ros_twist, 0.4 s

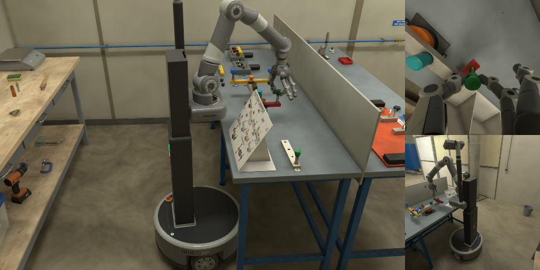R 516 110 202, 1 -2 -100, 63 -78 2, 22, tips 0 -24 175, 30 96 176, 0 22 177, -30 105 172. Base. Camera -217 -1758 1078, 12 85 -51, 99 -15 -1

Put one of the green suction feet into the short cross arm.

twist: {linear: {x: 0.001, y: 0.000, z: -0.012}, angular: {x: 0.00, y: 0.00, z: 0.00}}
gripper: {position: 0.007}
thumb: {thumb_x: 0.000, thumb_y: 0.000, thumb_z: 0.000}
index: {index_x: 0.000, index_y: 0.000, index_z: 0.000}
middle: {middle_x: 0.000, middle_y: 0.000, middle_z: 0.000}
ring: {ring_x: 0.000, ring_y: 0.000, ring_z: 0.000}
cmd_vel: {linear: {x: 0.000, y: 0.000}, angular: {z: 0.000}}
